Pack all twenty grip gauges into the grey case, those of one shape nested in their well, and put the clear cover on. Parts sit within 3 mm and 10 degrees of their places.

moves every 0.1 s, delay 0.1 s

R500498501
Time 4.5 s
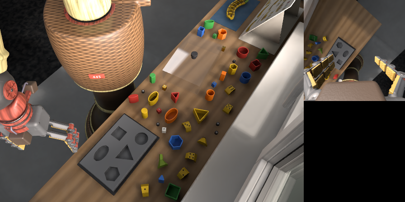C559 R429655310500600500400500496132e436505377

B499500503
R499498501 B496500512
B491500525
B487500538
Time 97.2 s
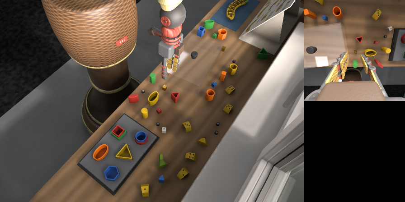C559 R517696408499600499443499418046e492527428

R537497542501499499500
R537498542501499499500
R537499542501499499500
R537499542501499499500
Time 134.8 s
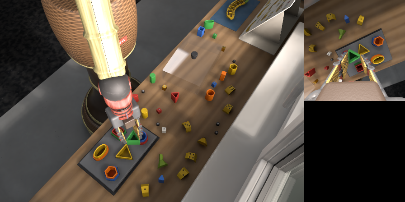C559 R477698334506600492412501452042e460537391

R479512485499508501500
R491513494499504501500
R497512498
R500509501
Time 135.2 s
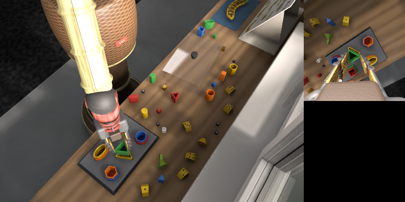C559 R469704328504600491408500461042e455543386

R501505501
hold
R500499501
hold
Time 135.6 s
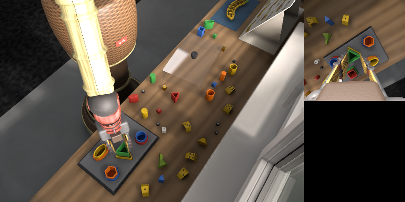C559 R469706328504600491408500461042e455546385

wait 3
R501498502
R502498502
hold
hold
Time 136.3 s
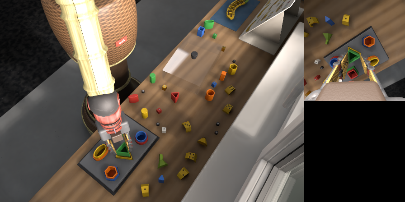C559 R470706328504600491408500461042e455546385

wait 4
R500499502501500500500
R500501502
R500504501501500499500
R500506501
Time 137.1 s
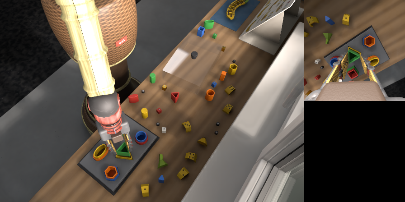C559 R470707328504600492408500461042e455546384

R500508501
R500509502
R500509502
R500509501
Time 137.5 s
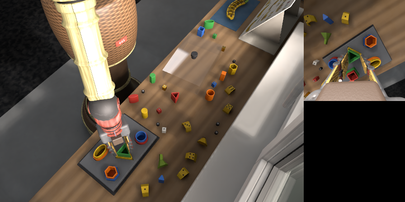C559 R470711328505600493408501461042e455550383

R500507501
R500505502
hold
hold
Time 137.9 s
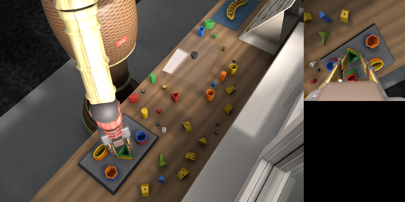C559 R470714328505600493408501461042e456553381

hold
hold
R500498501500500500511
hold
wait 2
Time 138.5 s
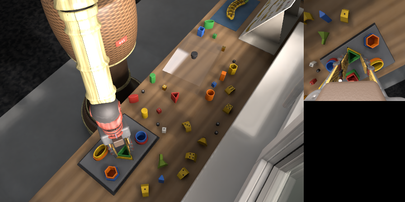C559 R470714328505600493408501461042e456553381

hold
hold
hold
hold
R501494501
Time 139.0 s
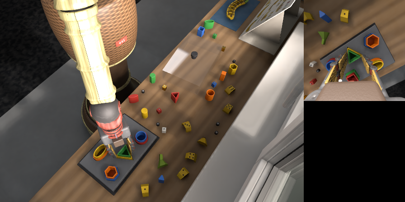C559 R470714328505600493408501461053e456553381

R502485502
R508479506
R517477514500499501500
R528480523501498501494
